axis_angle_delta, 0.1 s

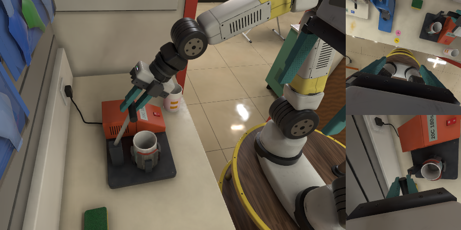R 636 -222 276, 59 0 -81, -81 0 -59, 22. L 354 31 511, 0 0 -100, 0 -100 0, 110. Camera 654 228 739, -22 -64 -73, -97 24 9

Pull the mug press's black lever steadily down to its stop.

right position: -2.0 0.0 -1.2; rotation: -0.09 1.00 0.02 0.7; gripper: 1.8
left position: 0.0 0.0 0.0; rotation: -0.12 -0.99 0.04 0.1
